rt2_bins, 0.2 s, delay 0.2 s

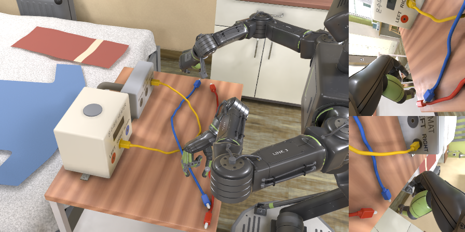R 515 -291 925, -20 -60 -78, 96 3 -27, 22, tips 15 21 124, 16 73 125, 6 44 74, -10 40 66, -21 39 59. L 396 242 929, -10 53 -84, -98 -20 -1, 22, tips 15 -21 124, 15 -73 125, 6 -43 74, -10 -40 66, -21 -39 60. Base. Camera 282 970 1809, 18 -73 -66, -97 -25 0

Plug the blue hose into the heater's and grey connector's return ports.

0 126 126 121 125 130 110 196 128 128 128 128 128 128 128 128 128 128 128 128 128 128 128 120 132 121 129 128 148 198 128 128 128 128 128 128 128 128 128 128 128 128 128 128 128 128 128 128
